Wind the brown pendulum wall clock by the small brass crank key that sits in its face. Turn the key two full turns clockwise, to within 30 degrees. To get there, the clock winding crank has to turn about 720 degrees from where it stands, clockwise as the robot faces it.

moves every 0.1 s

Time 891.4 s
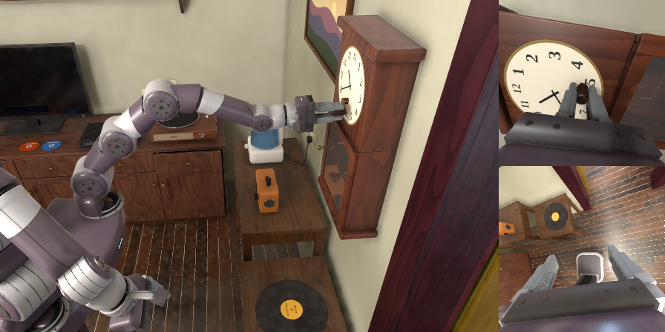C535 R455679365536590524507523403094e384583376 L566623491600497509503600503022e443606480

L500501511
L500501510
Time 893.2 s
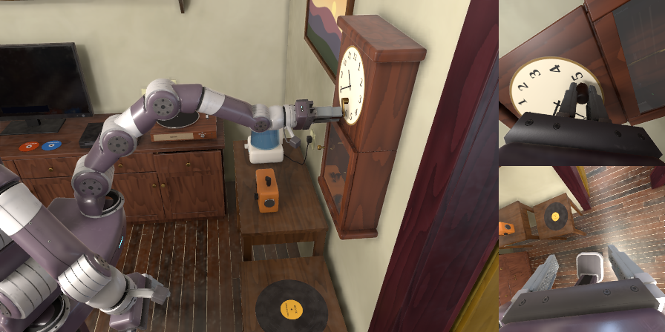C535 R454679365536590524507523403094e384583376 L566627495600499508496576565022e443607482

L499509532548498504500
R500499506 L499505532547498504500
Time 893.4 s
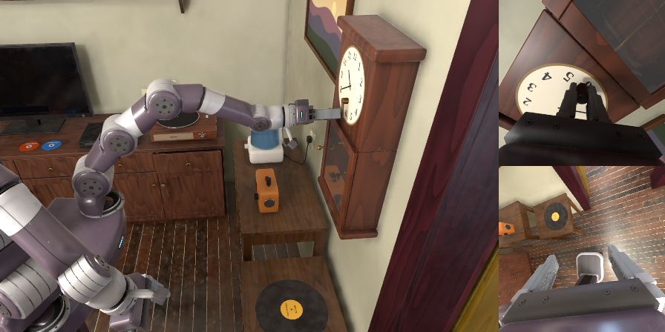C535 R455679365536590524507523403094e384583376 L565628497600499508494555583022e444608484

L499501532547498504500
L499497532548498503500
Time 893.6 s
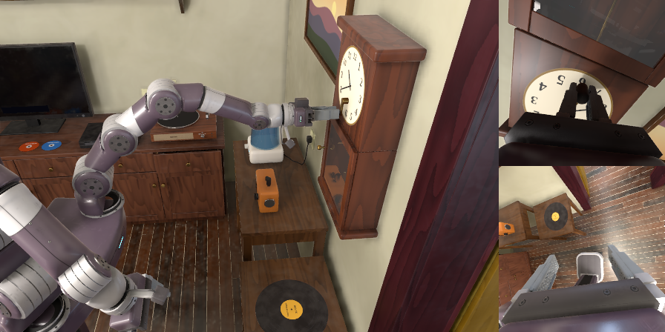C535 R455679365536590524507523403094e384583376 L565628501600500508493514599022e444608485

L499492531548498503500
L499489529549498503500
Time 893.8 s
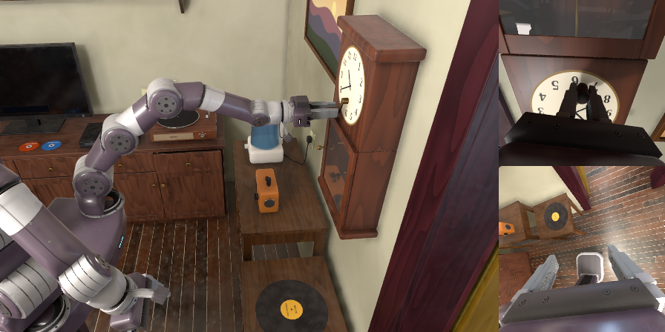C535 R455679365536590524507523403094e384583376 L565628503600500508492487599022e443608487

L499486526549498503500
L499483523549498503500
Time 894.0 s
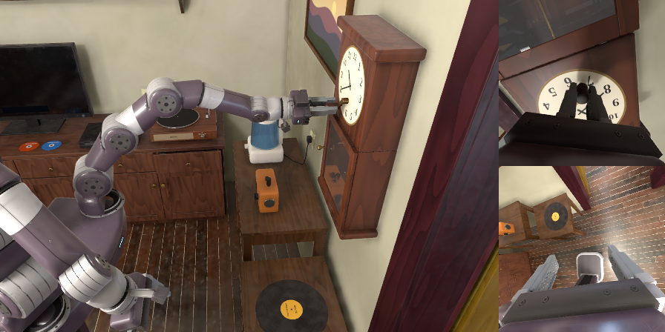C535 R455679365536590524507523403094e384583376 L565625507600500508494445583022e443608488

L499481519549498503500
L499479515549498503500
